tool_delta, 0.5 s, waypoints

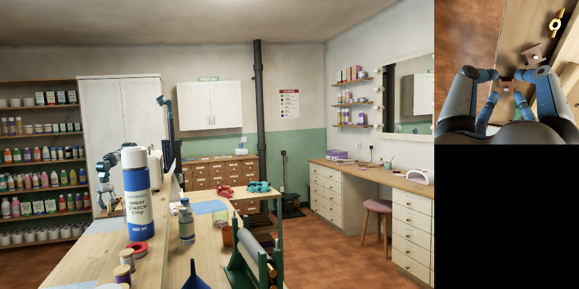R -777 529 1628, 0 100 0, 93 0 -38, 53, tips 0 -36 158, 36 0 157, 0 35 157, -36 0 158. Base. Camera 564, -1 10 99, 100 6 0

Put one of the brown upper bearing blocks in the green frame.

R500501501500500500490t500505500i495500500m500495500r505500500 B500500500
